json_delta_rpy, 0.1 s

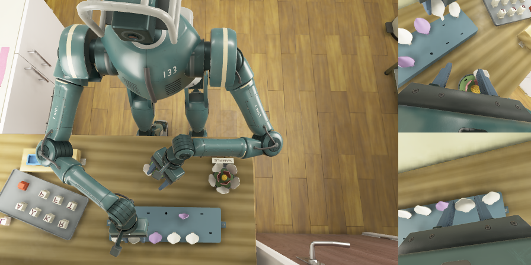R 600 -60 81, 44 1 -90, 3 -100 0, 45. L 400 3 102, 40 -47 -78, -77 -64 0, 58. Base. Camera 489 152 1087, -26 0 -97, -3 100 0

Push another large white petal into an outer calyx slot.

{"right": {"position": {"x": -20.8, "y": 3.9, "z": 5.7}, "rotation": {"roll": -0.1, "pitch": -0.3, "yaw": 5.0}, "grip": 0.34}, "left": {"position": {"x": 18.0, "y": 18.5, "z": -0.1}, "rotation": {"roll": 0.6, "pitch": 0.6, "yaw": 5.8}}}
